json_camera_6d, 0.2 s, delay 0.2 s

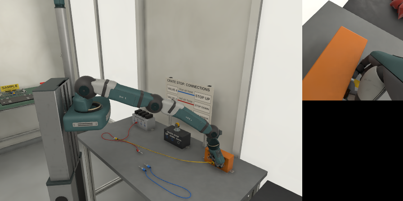R 374 372 1266, -12 61 78, 49 72 -49, 2, tips 17 34 106, 18 57 108, 7 45 63. Base. Camera 1625, -1 -94 -33
{"arm": {"position": [0.374, 0.372, 1.266], "rotation": [0.864, -0.326, 0.383, 0.489, 0.723, -0.488], "gripper": 0.002, "thumb": [0.017, 0.034, 0.106], "index": [0.018, 0.057, 0.108], "middle": [0.007, 0.045, 0.063]}, "base": [0.000, 0.000, 0.000]}

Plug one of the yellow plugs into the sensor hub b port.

{"arm": {"position": [0.367, 0.374, 1.260], "rotation": [0.868, -0.323, 0.376, 0.483, 0.725, -0.492], "gripper": 0.000, "thumb": [0.019, 0.041, 0.102], "index": [0.020, 0.048, 0.103], "middle": [0.007, 0.045, 0.062]}, "base": [0.000, 0.000, 0.000]}
